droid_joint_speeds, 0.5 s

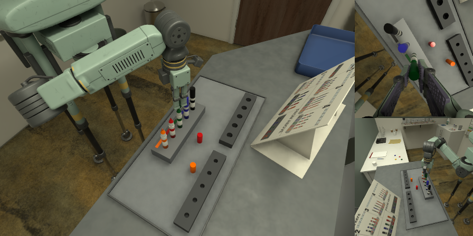R joints 55 115 -62 115 -55 102 0, 581 75 189, 0 0 -100, 94 -34 0, 18. Torso joints 574. Base. Camera 934 -261 707, -46 42 -78, 73 69 -5

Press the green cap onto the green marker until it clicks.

[0.01, -0.08, -0.12, 0.14, -0.11, -0.12, 0.04, 0.93, 0.000, 0.000, 0.000, 0.000]
